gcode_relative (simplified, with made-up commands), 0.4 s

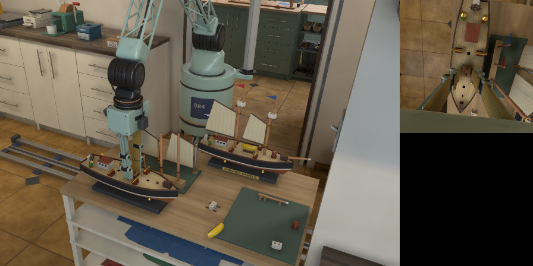R 852 -137 924, 0 0 -100, -96 28 0, 37. Base. Camera 1814 217 1635, -87 -12 -49, -16 99 4

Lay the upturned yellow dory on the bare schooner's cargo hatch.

G91 G1 X1.1 Y1.8 Z23.0
